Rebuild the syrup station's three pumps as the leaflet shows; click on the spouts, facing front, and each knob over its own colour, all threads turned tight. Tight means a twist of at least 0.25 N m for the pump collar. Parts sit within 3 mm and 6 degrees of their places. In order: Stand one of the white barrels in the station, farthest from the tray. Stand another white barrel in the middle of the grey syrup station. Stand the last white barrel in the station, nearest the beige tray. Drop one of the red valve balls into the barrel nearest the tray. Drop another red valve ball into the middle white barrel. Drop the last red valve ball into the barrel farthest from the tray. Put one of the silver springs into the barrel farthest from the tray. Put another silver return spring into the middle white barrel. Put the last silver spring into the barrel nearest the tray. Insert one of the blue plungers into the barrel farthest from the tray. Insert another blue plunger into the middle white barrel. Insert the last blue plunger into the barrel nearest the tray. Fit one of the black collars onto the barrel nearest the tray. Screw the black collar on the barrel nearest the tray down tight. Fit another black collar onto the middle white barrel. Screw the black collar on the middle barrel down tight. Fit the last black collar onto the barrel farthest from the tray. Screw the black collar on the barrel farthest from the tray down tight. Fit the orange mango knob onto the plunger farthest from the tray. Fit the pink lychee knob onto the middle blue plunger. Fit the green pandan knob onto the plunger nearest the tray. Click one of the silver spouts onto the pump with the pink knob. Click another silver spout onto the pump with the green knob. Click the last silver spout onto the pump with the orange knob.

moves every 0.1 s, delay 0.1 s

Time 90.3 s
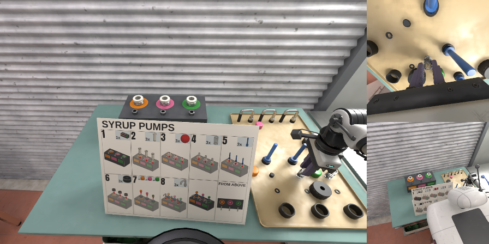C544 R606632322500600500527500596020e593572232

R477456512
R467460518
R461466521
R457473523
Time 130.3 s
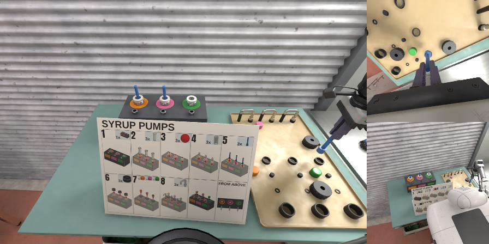C544 R625606339501600500527500596010e590561256

R448489522
R448488522
R448488522
R447488522
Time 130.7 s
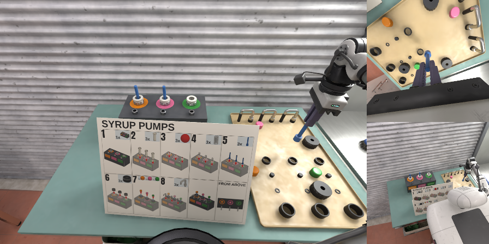C544 R604601348501600500527500596010e589556259

R448489522
R448488522
R448488522
R448488522
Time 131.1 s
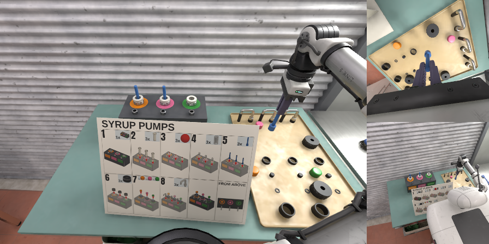C544 R582596357500600500527500596010e586553267

R448489522
R448489522
R448488521
R448488521
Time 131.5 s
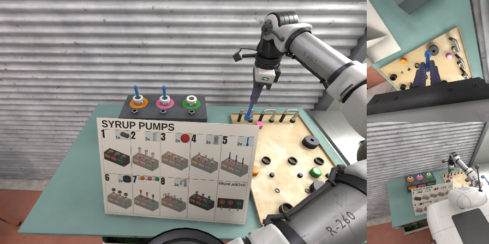C544 R560591366500600500527500596010e580549277

R448488522
R448488523
R448488522
R448489522
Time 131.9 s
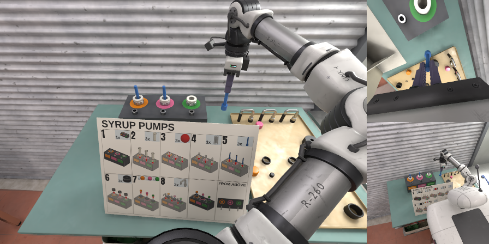C544 R539586375500600500527500596010e571546290

R448489522
R449491521
R455494518
R464496515
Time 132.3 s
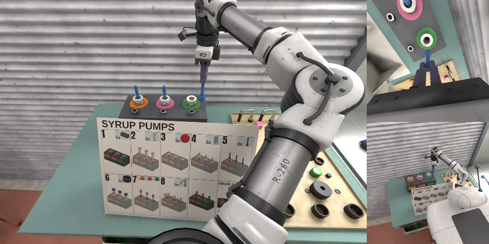C544 R518582383500600499527500596010e558543303

R480498509
R493499503
R500500500
hold
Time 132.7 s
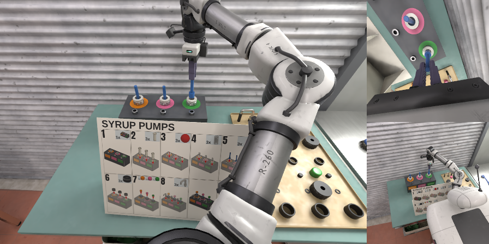C544 R511582387500600500527500596010e551543308

hold
R500501501
R501503501
R501507501
R500509500
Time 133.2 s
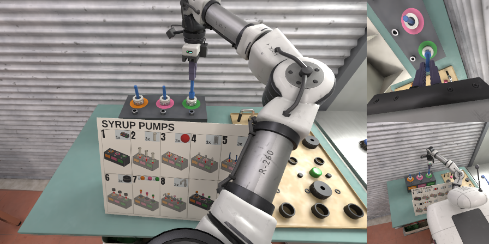C544 R511582387500600500527500596010e551543308

R500507500
hold
R500500500
hold
R500501500
R500509500
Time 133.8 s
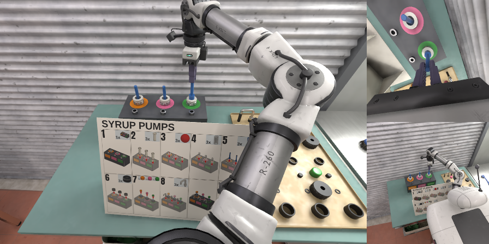C544 R511585387500600500527500596010e552544309

R500518500
R500523500
R500523500
R500518500
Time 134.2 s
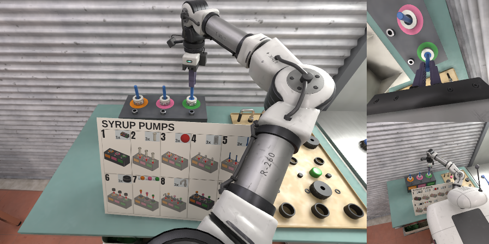C544 R511591387500600500527500596010e554547309

R500513500500500500518
hold
hold
R500500500
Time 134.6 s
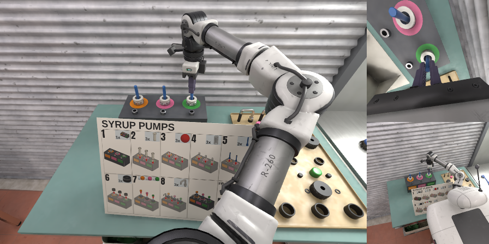C544 R511597387500600500527500596010e555549309

hold
hold
hold
hold
R502485500
